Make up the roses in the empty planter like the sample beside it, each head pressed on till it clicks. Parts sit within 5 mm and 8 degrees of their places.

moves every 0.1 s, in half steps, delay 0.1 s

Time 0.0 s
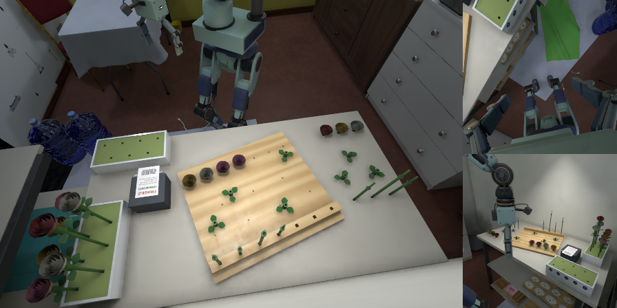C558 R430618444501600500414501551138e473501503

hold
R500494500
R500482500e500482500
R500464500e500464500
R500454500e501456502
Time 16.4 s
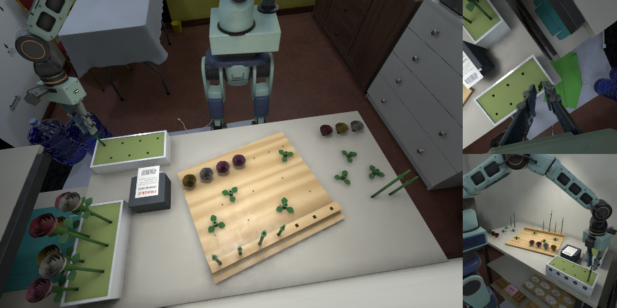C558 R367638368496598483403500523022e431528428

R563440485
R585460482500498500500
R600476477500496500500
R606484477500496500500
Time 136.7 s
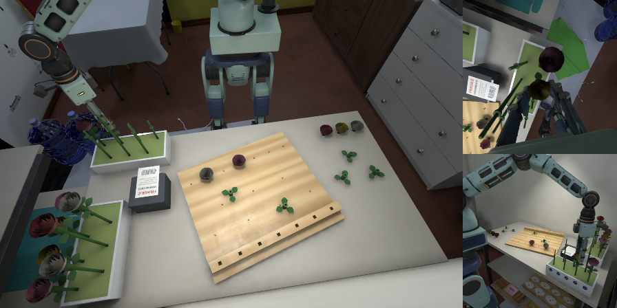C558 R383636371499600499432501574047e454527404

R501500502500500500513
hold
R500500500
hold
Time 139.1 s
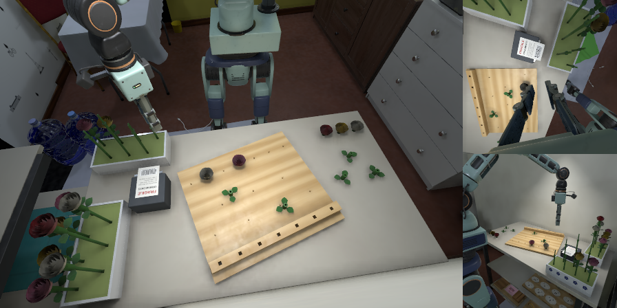C558 R442612347500600499438500578030e492506408

R597540461500502500500
R594540460500504500500
R594540460
R594540460499502498500
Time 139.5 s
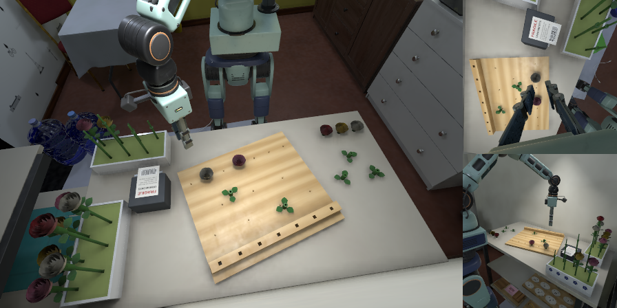C558 R463621338500600500440500580030e502509405

R595540462499502498500
R595542462499504498500e548532480
R593540463
R595540462498502501500
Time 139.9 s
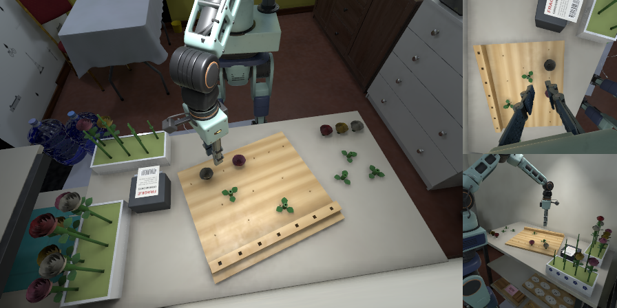C558 R484630330501600500441500581030e511515400

R593540463498504501500
R595542462
R594542460499502498500
R595542462499502498500
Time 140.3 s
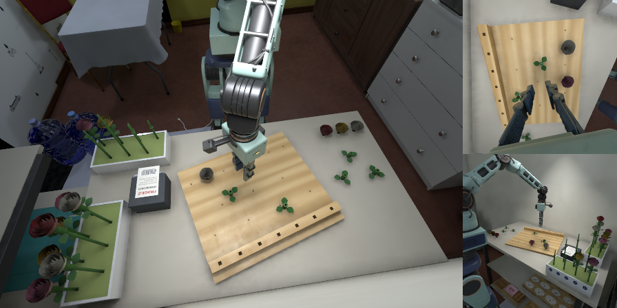C558 R507640320500600500443500582030e523527394

R591542463497504499500
R591546463
R589550464
R580556467
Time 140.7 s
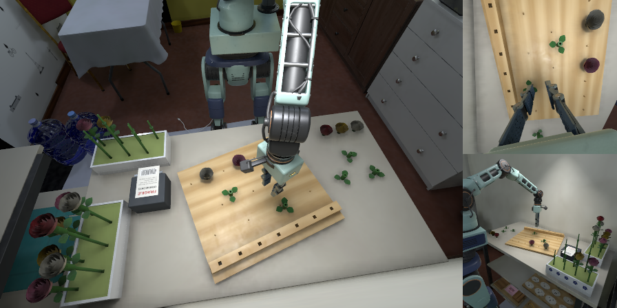C558 R525648313500600500445500583030e529537391

R565560474
R537556485499502498500
R515548493
R501526497
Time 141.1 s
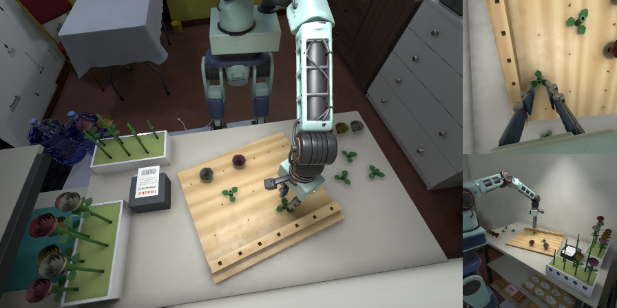C558 R536662308501600500445500584030e533554387

hold
hold
hold
R497516499
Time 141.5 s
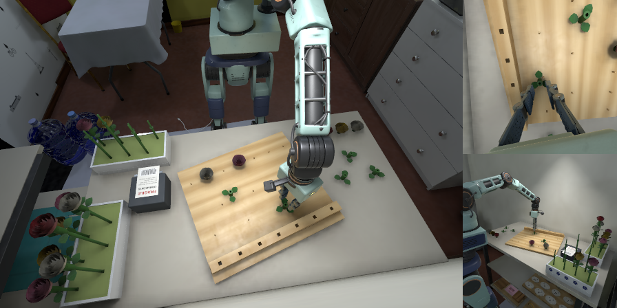C558 R536663309501600500445501584030e533554387

R497530499
R500536500
R500532500
R500524500
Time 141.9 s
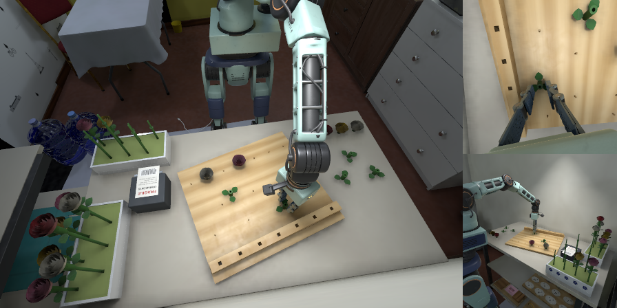C558 R536669308501600500445501584030e532557386

R500516500
hold
hold
hold
R500500500500500500482
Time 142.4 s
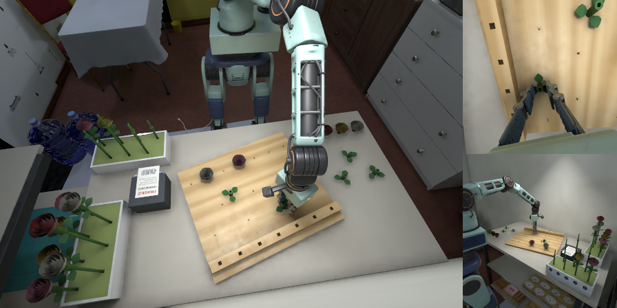C558 R536672308501600500445501584030e532560385

hold
hold
hold
hold
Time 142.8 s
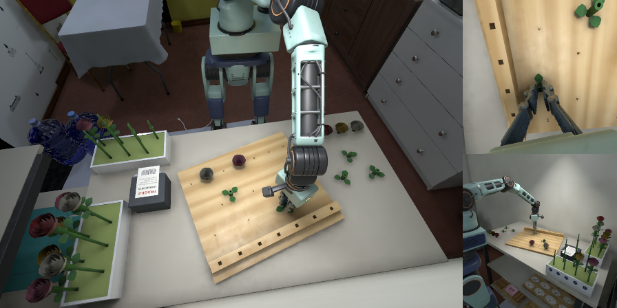C558 R536672308501600500445501584013e532560385

hold
R499488503
R496464506
R481446519e508442516
R461444542e506420525
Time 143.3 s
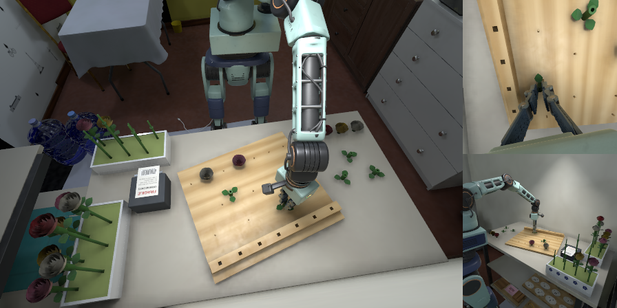C558 R534665310501600499445501584013e533553387

R444450559500498500500e497410528
R434456568500496500500
R429464570503496501500
R426468569503496501500
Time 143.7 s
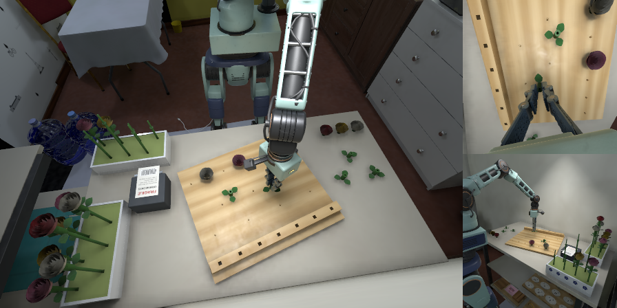C558 R523656322501600499444502583013e532537392

R422468568503496501500
R420470565503494501500
R417472561503494501500
R417470560
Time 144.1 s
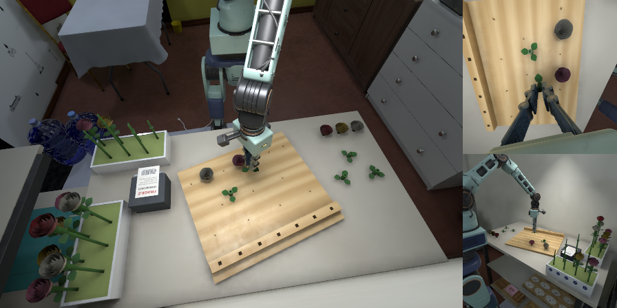C558 R506649337501600499441501581013e524522399

R415470556500496500500
R415472554501494502500
R412472551503494501500
R411470549503496501500
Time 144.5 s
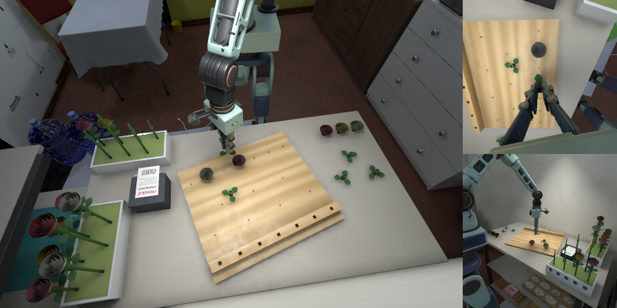C558 R487643350501600499438502578013e514511404

R406470546503496501500
R407470544500496500500e458480518
R406470540500496500500
R405472538503496501500
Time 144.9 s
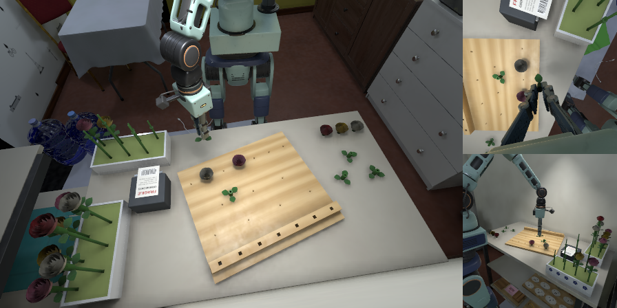C558 R467637359501600499435502576013e503505409

R402472535503494501500
R403470531
R402470529500496500500
R401472527501496502500
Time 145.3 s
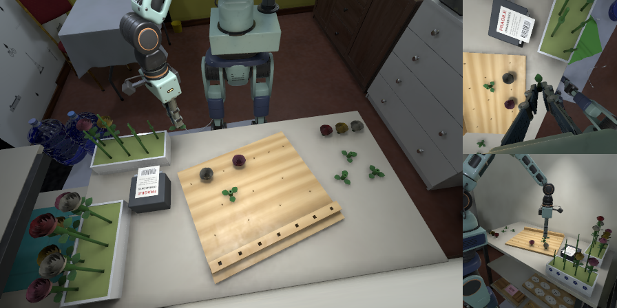C558 R443629367501600499432502574013e490502413

R400474523501496502500
R401474519500494500500
R398476517
R397480513501498502500
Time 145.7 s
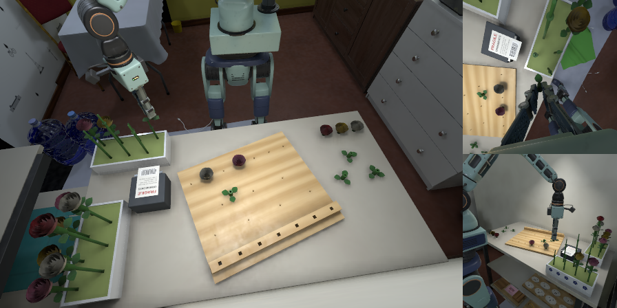C558 R421623372501600499430502571013e479504413

R400490510501498502500
R410504507
R432520504
R465534501e475528481
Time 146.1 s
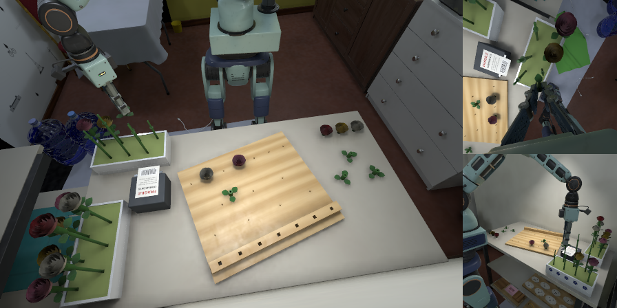C558 R403623373501600500429501571013e470509411

R491532499e493518485
R502516499
hold
hold
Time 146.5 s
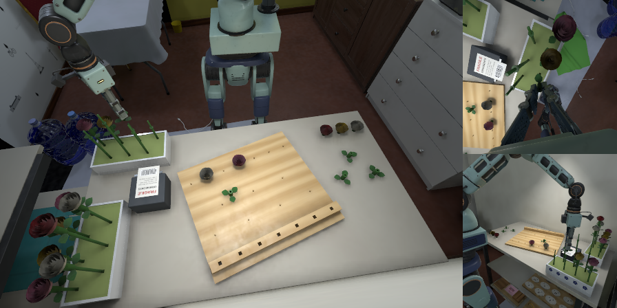C558 R400628373501600499429501571013e466514409

hold
R500512500
R500524500
R500528500
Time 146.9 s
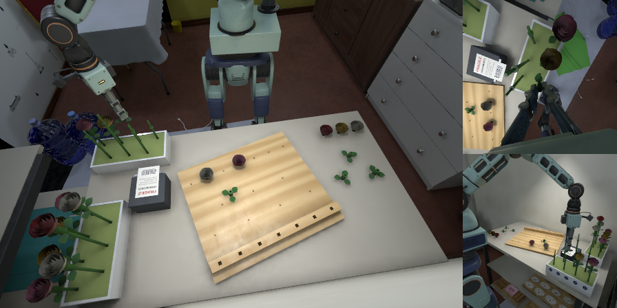C558 R400630374500600499429501571013e466514408

R500522500
R498516501
R498512501
R500506500
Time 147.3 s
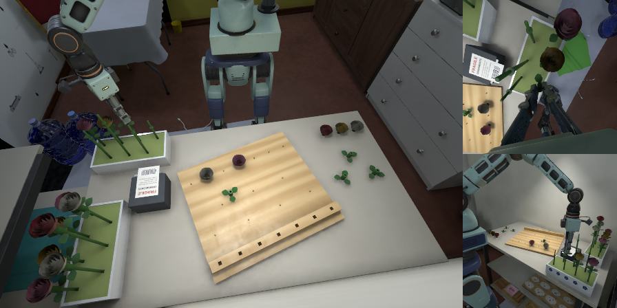C558 R400635373500600499429501571013e464516407

hold
R500500500
hold
R500502500
R500514500
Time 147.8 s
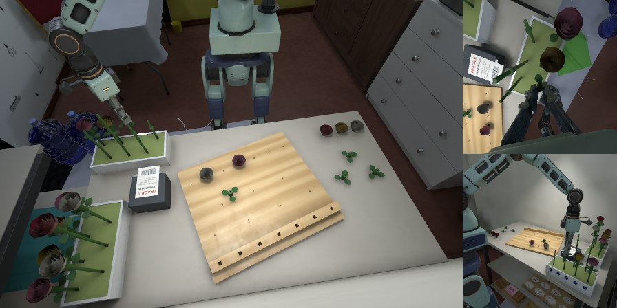C558 R400635374500600499429501571013e464516407

R500528500
R500532500
R502528499
R502522499
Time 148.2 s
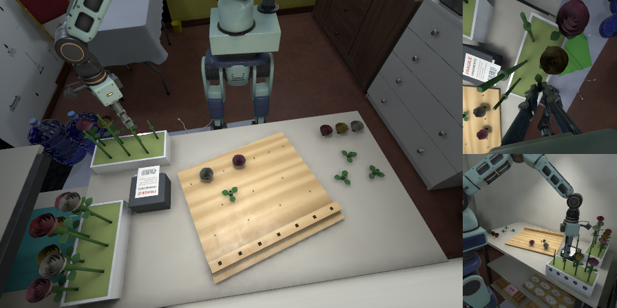C558 R400640374500600500429501571013e463519405

R500514500
R500506500
hold
hold
R500500500500500500512
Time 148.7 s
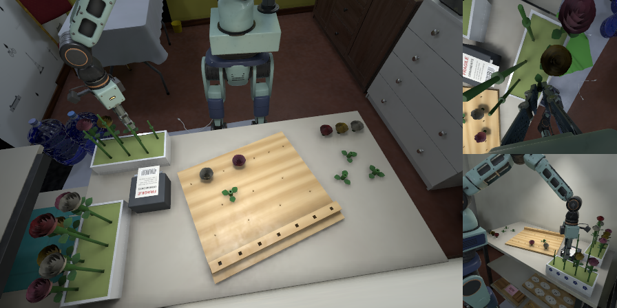C558 R400643373500600499429501571013e462520405

hold
hold
hold
R498486501
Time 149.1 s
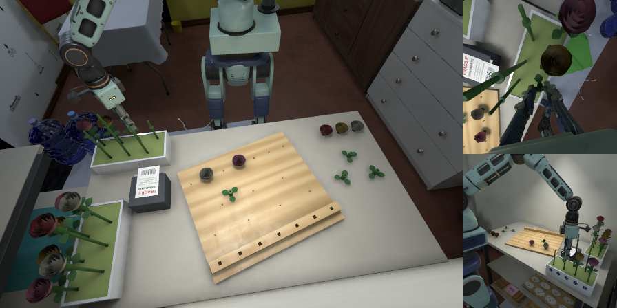C558 R400643373500600499429501571025e462520405

R498462501
R500432500500500500537
R502406499
R506392500
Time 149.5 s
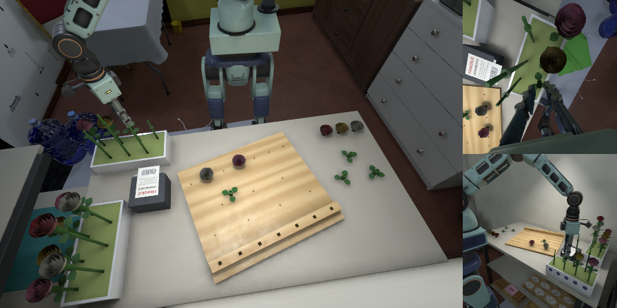C558 R400635374500600499429501571025e464516407

R511388503
R520394502502502499500
R526392502e540460531
R539402502502502499500e544460532
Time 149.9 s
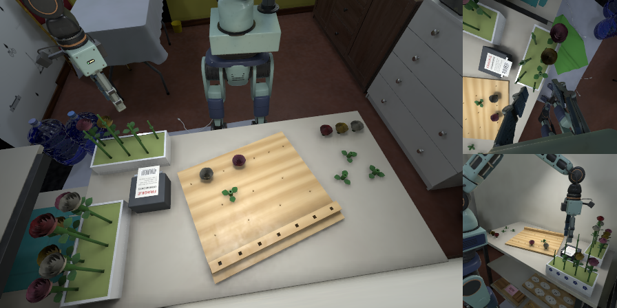C558 R403611374500600499430501571062e471506415

R556408502500502500500e548458543
R576428506500504500500
R594456509
R603482506502504499500
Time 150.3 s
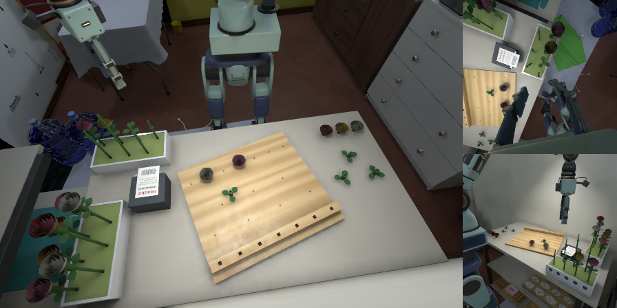C558 R415592375500600499431501572062e483496425

R606504507
R606518507501502497500
R606528507499502498500
R604534507499504498500
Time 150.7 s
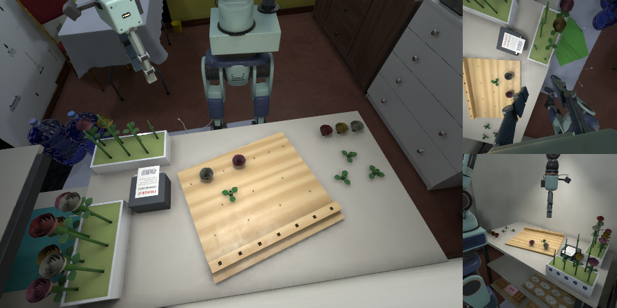C558 R438591377500600499433500574062e492489437

R604536507
R603538506502502499500
R603538506500504500500
R602538508
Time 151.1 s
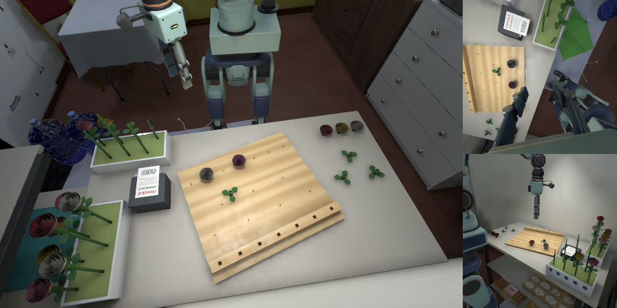C558 R461599378500600500434500575062e497487446

R604538507499502498500
R606540507
R606538507499504498500
R602538508
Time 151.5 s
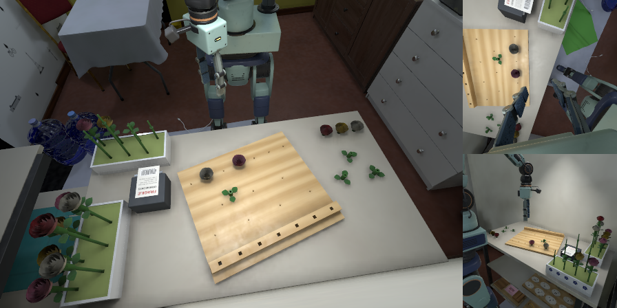C558 R483608380500600500436500577062e500486449

R602538508499504498500
R606540507
R604538507501502497500
R604538509501502497500
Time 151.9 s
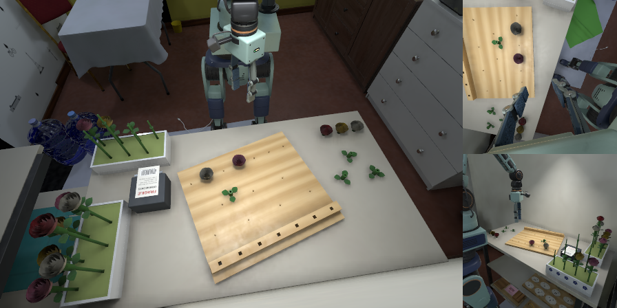C558 R509617382499600500438500579062e508487445

R604538507499504498500
R604538507
R606540507499502496500e558518476
R604538507499502496500
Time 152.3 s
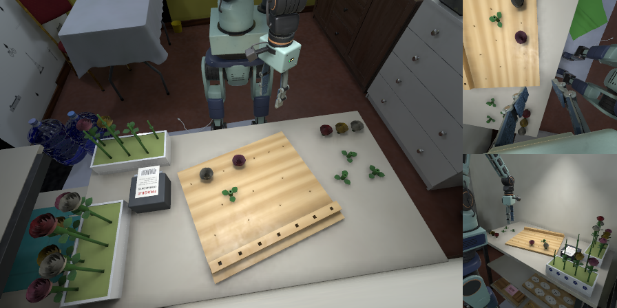C558 R531626384499600500440499580062e519491439

R602538508499504498500
R604538507
R602538508499502498500
R602540510499502498500
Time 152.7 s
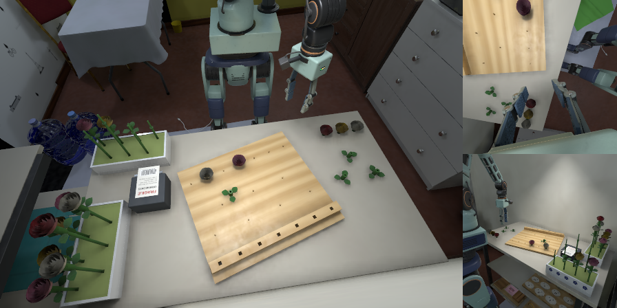C558 R551633386500600500442500581062e529495436

R602540508499504498500
R602540508
R602542510499502498500
R600544509499502498500
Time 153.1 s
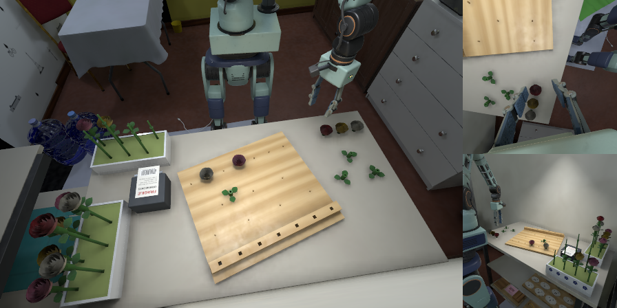C558 R574642387500600500444500583062e544504433

R599546507
R593552507499502498500
R582556506
R559556506
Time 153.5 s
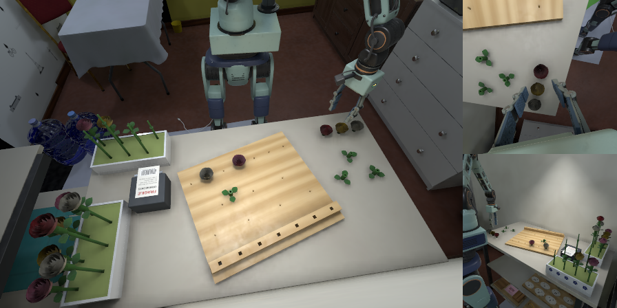C558 R597654390499600500445499584062e561520432

R528550503
R508536499
R499516498
hold
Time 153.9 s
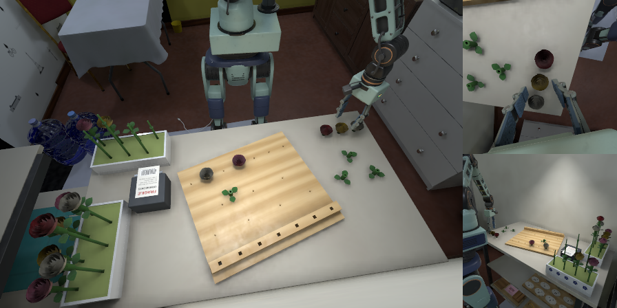C558 R603663390500600500445500584062e565526431

hold
hold
R500526500
R499550503
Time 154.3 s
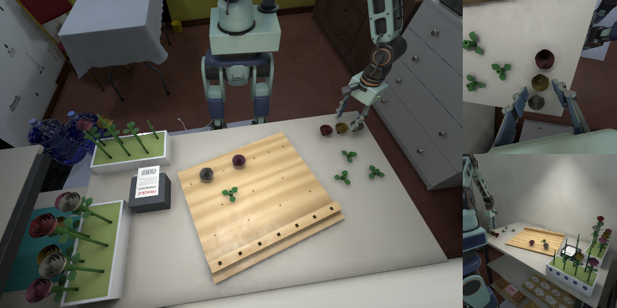C558 R603663390500600500445500584062e565526431

R499552503
R500536500
R500524500
R500516500
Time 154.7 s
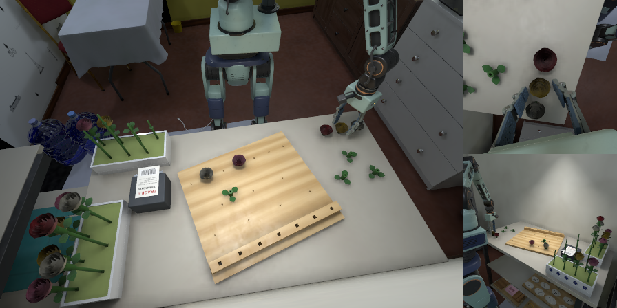C558 R603674390500600500445500584062e568534428

hold
hold
hold
R499500498500500500481
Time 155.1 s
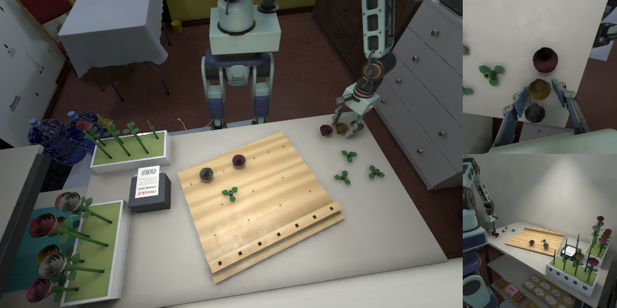C558 R603675390500600500445500584062e569534428

hold
R500500500
hold
hold
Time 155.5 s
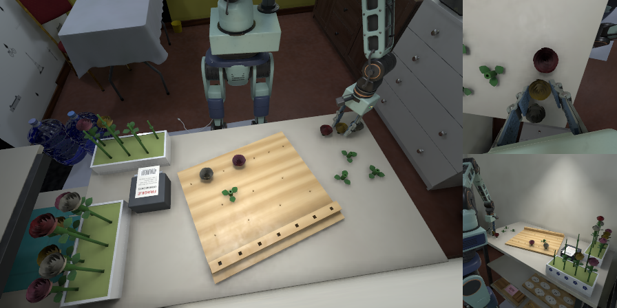C558 R603675390500600500445500584048e569534428

hold
R498486501
R496462499
R482440498
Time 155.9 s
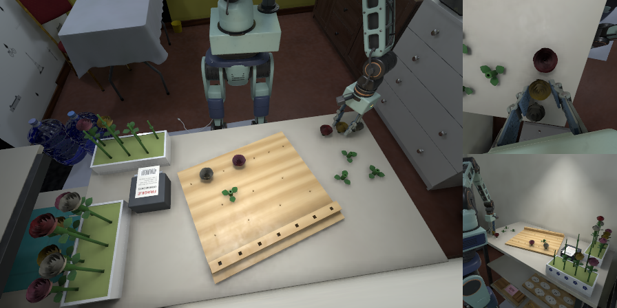C558 R603671390500600500445501584047e567531429

R458426495
R432426493500498500500
R413438493
R403452493501496502500
